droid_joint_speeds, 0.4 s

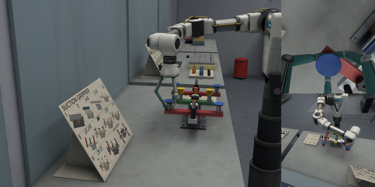R joints 86 -5 -95 65 -91 84 62, 487 209 129, -1 1 -100, -99 -13 0, 13, tips 0 -12 198, 12 6 198, -11 6 198. Torso joints 449. Base. Camera 340 1650 603, 18 -94 -27, -98 -19 0

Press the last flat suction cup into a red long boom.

[0.07, 0.02, 0.04, 0.06, 0.04, 0.06, 0.03, 0.84, 0.000, 0.000, 0.000, 0.000, 0.000, 0.000, 0.000, 0.000, 0.000, 0.001, -0.001, 0.000, 0.000]
